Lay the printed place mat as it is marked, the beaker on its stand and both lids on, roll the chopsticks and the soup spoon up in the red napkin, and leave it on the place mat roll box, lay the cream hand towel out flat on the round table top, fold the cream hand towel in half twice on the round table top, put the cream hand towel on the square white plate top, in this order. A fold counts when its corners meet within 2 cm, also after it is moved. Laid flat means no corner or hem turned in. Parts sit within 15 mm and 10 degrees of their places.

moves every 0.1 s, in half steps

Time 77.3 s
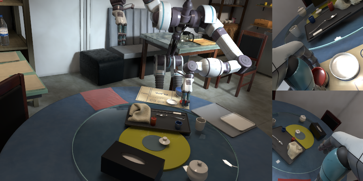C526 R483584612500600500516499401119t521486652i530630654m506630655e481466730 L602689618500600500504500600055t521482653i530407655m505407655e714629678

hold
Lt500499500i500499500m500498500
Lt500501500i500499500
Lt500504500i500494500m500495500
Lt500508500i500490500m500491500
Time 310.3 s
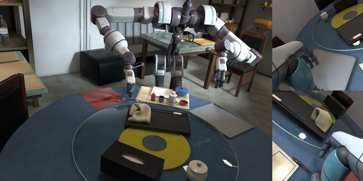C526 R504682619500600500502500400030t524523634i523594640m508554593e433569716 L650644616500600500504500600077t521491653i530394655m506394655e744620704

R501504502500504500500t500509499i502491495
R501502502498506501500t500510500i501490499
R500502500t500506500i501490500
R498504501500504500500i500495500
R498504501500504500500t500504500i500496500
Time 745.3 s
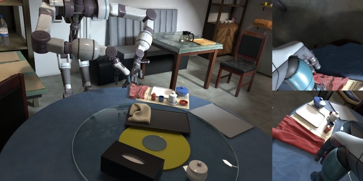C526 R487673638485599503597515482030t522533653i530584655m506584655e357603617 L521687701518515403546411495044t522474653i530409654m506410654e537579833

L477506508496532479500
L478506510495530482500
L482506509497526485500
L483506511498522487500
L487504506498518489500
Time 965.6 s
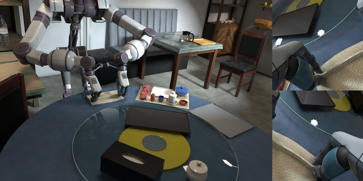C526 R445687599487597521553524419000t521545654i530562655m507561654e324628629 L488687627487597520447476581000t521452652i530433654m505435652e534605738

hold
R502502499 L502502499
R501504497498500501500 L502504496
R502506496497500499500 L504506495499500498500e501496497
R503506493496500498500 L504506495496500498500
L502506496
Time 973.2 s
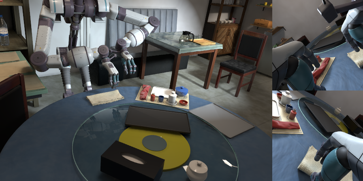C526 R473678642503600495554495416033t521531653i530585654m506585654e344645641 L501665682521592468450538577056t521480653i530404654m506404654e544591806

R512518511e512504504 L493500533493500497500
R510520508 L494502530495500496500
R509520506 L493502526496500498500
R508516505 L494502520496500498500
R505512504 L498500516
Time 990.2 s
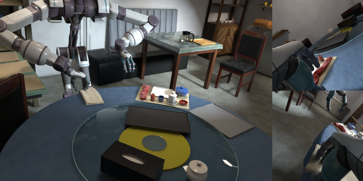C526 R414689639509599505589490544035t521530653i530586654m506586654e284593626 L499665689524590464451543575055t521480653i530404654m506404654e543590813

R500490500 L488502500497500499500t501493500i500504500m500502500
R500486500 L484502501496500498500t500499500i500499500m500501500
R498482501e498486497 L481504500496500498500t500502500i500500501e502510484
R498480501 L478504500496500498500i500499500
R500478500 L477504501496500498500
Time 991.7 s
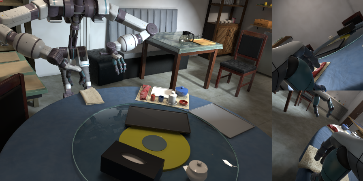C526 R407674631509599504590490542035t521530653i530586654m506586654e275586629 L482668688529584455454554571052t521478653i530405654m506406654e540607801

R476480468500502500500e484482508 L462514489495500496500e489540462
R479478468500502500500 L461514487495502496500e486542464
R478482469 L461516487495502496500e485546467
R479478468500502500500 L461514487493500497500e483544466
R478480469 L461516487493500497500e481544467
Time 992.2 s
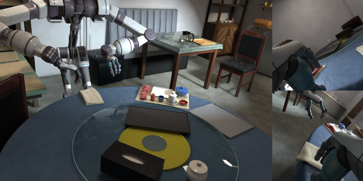C526 R402669623510599504591489541035t521530653i530586654m506586654e271582631 L472672685532581451456558568052t521478653i530405654m506406654e537617792

R478482469500504500500 L461514487493500497500e479544468
R478484469 L461514487495500496500e479544468
R481482467 L461514487495500496500e478542469
R483482466500502500500 L461514487495502496500e478540469
R484486465500504500500 L464516488495502496500e476538470
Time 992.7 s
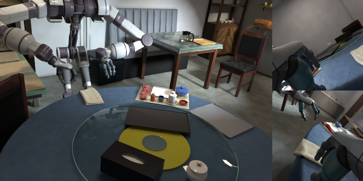C526 R396664614510599504592489539035t521530653i530586654m506586654e268580633 L463675681534577447459563566052t521478653i530405654m506406654e531628784

R485490467502504499500 L464516488495500496500e474538471
R487488465502504499500 L461514487493500497500e471536471
R487490465501504497500 L461516487493502497500e471538471
R489490464499506498500 L461514487493502497500e473536473
R488492467 L464514488e474534474
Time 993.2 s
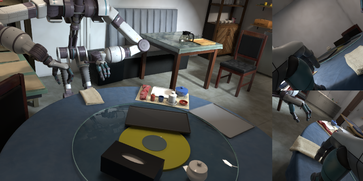C526 R393662606512599504593488535035t521530653i530586654m506586654e266579634 L453679678536574442461568562052t521478653i530405654m506406654e524638776

R493492478500502500500 L476508492496500498500e482520483
L492506498499500498500
hold
R501500502
hold
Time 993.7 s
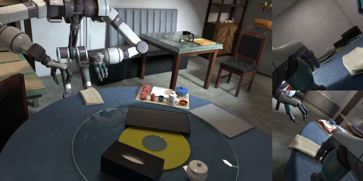C526 R392661603512599504593487534035t521530653i530586654m506586654e266579634 L450680677537572441462569562052t522478653i530405654m506406654e522640774

R497498492500502500500 L491502497
R491494479501504497500 L476508492497500499500
R486490468 L465512487496500498500
R486490464501504497500 L464514485495500496500
R487488465 L466512481e474524471
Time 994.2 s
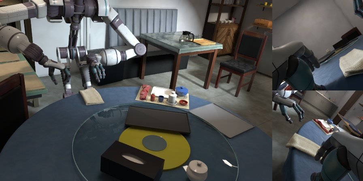C526 R390659598513599504594486532035t521530653i530586654m506586654e265578635 L444682674538571440463571560052t522478653i530405654m506406654e517646771

R489492472502504499500 L469512482e474524479
R492492477 L472510480e469530496
R495496484500502500500 L472510480e467534507
R497496492 L474508479e471526495
L474508479e476518482
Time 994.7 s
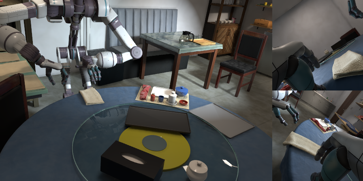C526 R388657593514599505594485530035t521530653i530586654m506586654e265578635 L437685669538570440463571560052t522478653i530405654m506406654e509653768

L474510479e477516476
L473510477
L471510478
L472508480
L474510479
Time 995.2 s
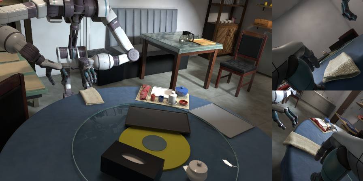C526 R388657592514599505594485530035t521530653i530586654m506586654e265578635 L431687664538570440463571560052t522478653i530405654m506406654e503657762

L474508479e479512475
L474510479e478510474
L473508477e476510475
L473510477e474512479
R500500500 L474510479e477512479
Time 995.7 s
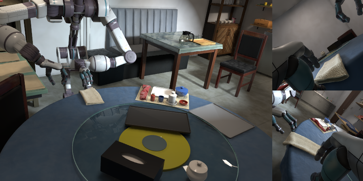C526 R388657592514599505594485530035t521530653i530586654m506586654e265578635 L425689658538570440463571560052t522478653i530405654m506406654e496660756

L478508481
L485508481
L492508484
L500510486
L504508488
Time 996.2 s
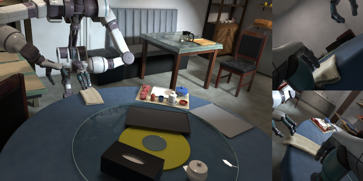C526 R388657592514599505594485530035t521530653i530586654m506586654e265578635 L421692653538570440463571560052t522478653i530405654m506406654e493662753

L507508488
L508508490
L506508491
L505506492
L504504495
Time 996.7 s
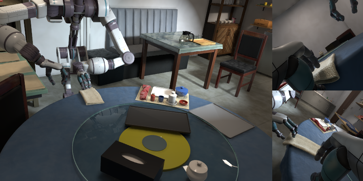C526 R388657592514599505594485530035t521530653i530586654m506586654e265578635 L422694651538570439463571560052t522478653i530405654m506406654e493662753

hold
L502500499
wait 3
L501502497t500503500i500498500m500497500
L504504495t500502500m500498500
L505504492t500505500i500495500m500495500e505494492
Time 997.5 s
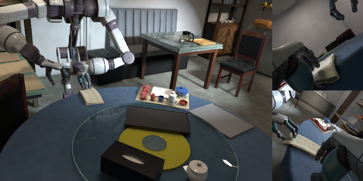C526 R388657592514599505594485530035t521530653i530586654m506586654e265578635 L423694650538570439463571560056t521480653i530404654m506404654e493662753

L506504491t500501500i500499500m500499500
L506504491t500504500i500496500m500496500
L505504492t500504500i500496500m500496500
L508502490t500504500
L508500487
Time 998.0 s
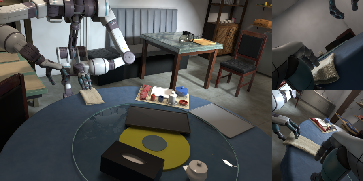C526 R388657592514599505594485530035t521530653i530586654m506586654e265578635 L424695648538570439463571560065t521485653i530399654m506399654e494661751

L511500483
L509500485
L509500485
L508500487t500498500i500502500m500502500
L506498491t500496500m500501500
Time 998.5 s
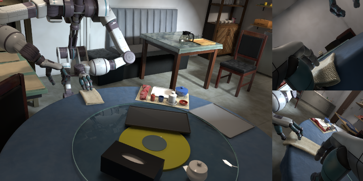C526 R388657592514599505594485530035t521530653i530586654m506586654e265578635 L427695644538570440463571560067t521486653i530398654m506398654e494660750

L502498499t501492500i500505500m500502500
L498496504t500497500i500503500m500503500e504496495
L498496504t500498500m500501500
L498494504t500491499i500507500m500504500
L498496504t500498500i500503500m500503500
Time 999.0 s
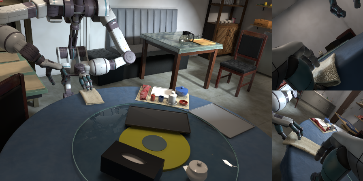C526 R388657592514599505594485530035t521530653i530586654m506586654e265578635 L427694644538570439463571560055t522478653i530404654m506401654e495659750

L498496504t500498500i500504500m500505500
L498496504t500499500i500504500m500505500
L498496504t500497500m500505500
L498496504i500504500m500505500
L498496504t500497500i500504500m500505500
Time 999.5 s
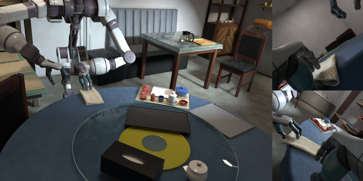C526 R388657592514599505594485530035t521530653i530586654m506586654e265578635 L426693645538570439463571560044t522474653i530410654m506409654e495660750

L498496504t500497500i500504500m500505500
L498496504t500497500i500504500m500505500
L498496504t500497500i500504500m500505500
L498496504t500496500i500504500m500504500
L498496504i500504500m500505500
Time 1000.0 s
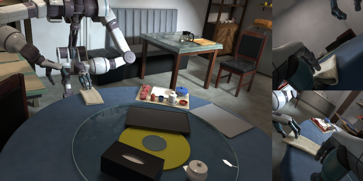C526 R388657592514599505594485530035t521530653i530586654m506586654e265578635 L426692646538570439463571560033t522470653i530417654m506417654e495660751

L498496504t499496500i500504500m500504500
L498496504t499496500i500504500m500505500
L499496503t500496500i500504500m500504500
L499496503t500496500i500504500m500504500
L499496503t500496500i500504500m500503500
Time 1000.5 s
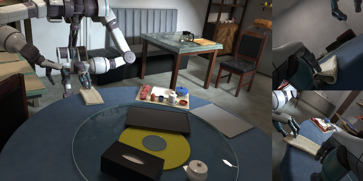C526 R388657592514599505594485530035t521530653i530586654m506586654e265578635 L425691647538570439463571560020t521464653i530423654m506424654e495660751

Lt500496500i500504500m500504500
L498498501t500496500i500503500
L498498501t500496500i500504500m500504500
L499498503t500496500
L499498503t500496500i500504500m500503500
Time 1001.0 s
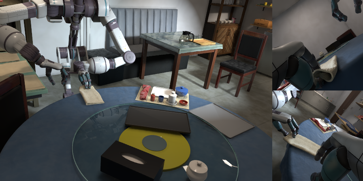C526 R388657592514599505594485530035t521530653i530586654m506586654e265578635 L425691647538570439463571560009t522458653i530429655m506429655e495660751

Lt500496500i500505500m500505500
L498498501t500495500i500505500m500505500
Lt500495500i500506500m500506500
Lt500494499i500507499m500506499
Lt500496499i500507499m500503499
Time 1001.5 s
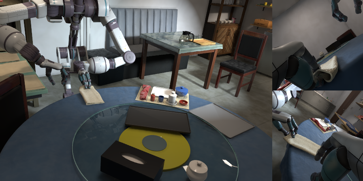C526 R388657592514599505594485530035t521530653i530586654m506586654e265578635 L425690648538570439463571560002t521457654i530433656m506435655e495660751

Lt501485495i499510496m500504497
Lt502475491i499516493m501507496
Lt503468488i498519491m501509495
Lt503470489
hold
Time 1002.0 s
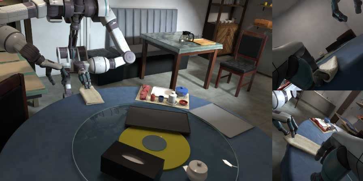C526 R388657592514599505594485530035t521530653i530586654m506586654e265578635 L425690648538570439463571560000t519455654i525434655m506437654e495660751

hold
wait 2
L500496500
L502492499
L503490498501500502500
L503488498
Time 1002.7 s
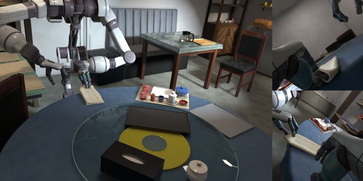C526 R388657592514599505594485530035t521530653i530586654m506586654e265578635 L425689647537571440463571560000t519455654i525433655m506437654e495660751

L502484496504500502500e509492492
L504482495504500502500
L506482494505500504500
L505482492505500504500
L505480490508502505500
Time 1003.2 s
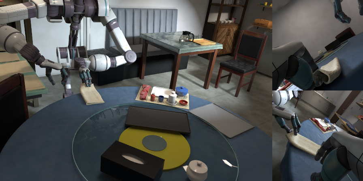C526 R388657592514599505594485530035t521530653i530586654m506586654e265578635 L426684646535574443461567563000t519455654i525434655m506437654e497658750

L507480488510502505500
L508480487512500507500
L507480488510500505500
L506482487509500506500e509490485
L506482487509502506500
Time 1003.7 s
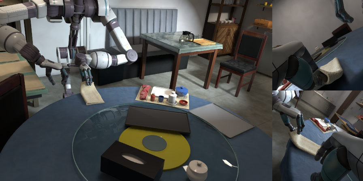C526 R388657592514599505594485530035t521530653i530586654m506586654e265578635 L427680643531581449458559569000t519455654i525434655m506437654e499656747

L507482486512502507500
L509482485512500507500
L509482485512500507500
L508484483512502507500
L510484482512502507500
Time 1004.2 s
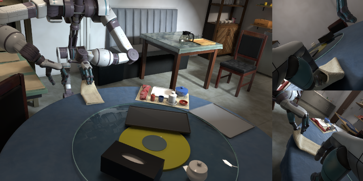C526 R388657592514599505594485530035t521530653i530586654m506586654e265578635 L429676640525587458456549575000t519455654i525434655m506437654e501653744

L513486480512502507500e510484482
L511486481512502507500e510484482
L510486479513502508500e508484483
L509486480513502508500
L512486478512502507500
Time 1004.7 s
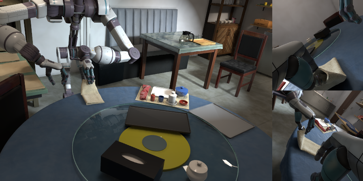C526 R388657592514599505594485530035t521530653i530586654m506586654e265578635 L432673635519593467455538581000t519455654i525434655m506437654e503650740

L511490481513502506500
L512492478514500507500
L512492478513500508500
L514494477513502508500e507484481
L514494477513502506500
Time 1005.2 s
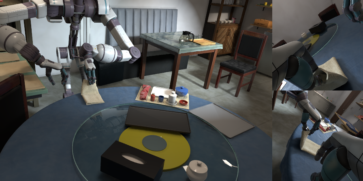C526 R388657592514599505594485530035t521530653i530586654m506586654e265578635 L434671630512597478454525585000t519455654i525434655m506437654e504647736

L514496477514502507500
L510496479513502508500
L507498486508502505500
hold
hold
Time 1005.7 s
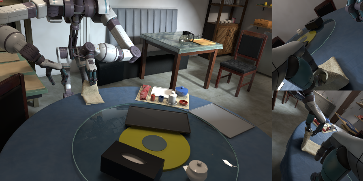C526 R388657592514599505594485530035t521530653i530586654m506586654e265578635 L436671626509598485454517587000t519455654i525434655m506437654e504645733

hold
hold
hold
L505500490507500503500
L510498482512500507500
L512498475514502507500
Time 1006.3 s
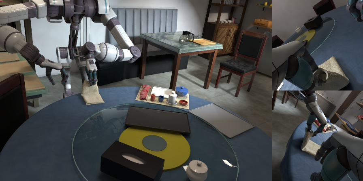C526 R388657593514599505594485530035t521530653i530586654m506586654e265578635 L437671626507599487454515587000t519456654i525434655m506437654e504644731

L511502476514502507500e502484482
L512506475513502506500e501484480
L514506477512502507500e501488483
L513510480514502507500
L512508478514502507500
